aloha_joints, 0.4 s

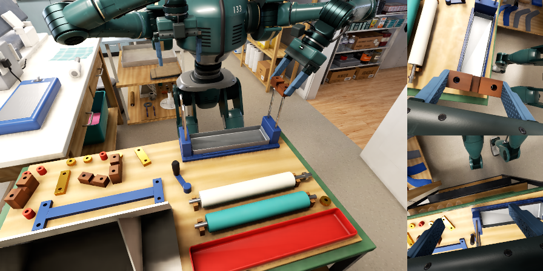R joints 106 52 -68 137 -57 105 -88, 254 -173 275, 0 0 -100, 0 100 0, 110. L joints 106 51 -94 111 119 -69 145, 416 104 234, -2 -50 -87, -100 5 0, 83. Torso joints 406. Base. Camera 934 -265 548, -73 18 -66, 25 97 -1
[1.845, 0.888, -1.635, 1.931, 2.076, -1.210, 2.527, 0.76, 1.850, 0.902, -1.182, 2.392, -0.991, 1.833, -1.537, 1.00, 0.406, 0.000, 0.000, 0.000]

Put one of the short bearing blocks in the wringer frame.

[1.781, 0.899, -1.664, 1.956, 2.014, -1.150, 2.516, 0.68, 1.850, 0.902, -1.182, 2.392, -0.991, 1.833, -1.537, 1.00, 0.406, 0.000, 0.000, 0.000]
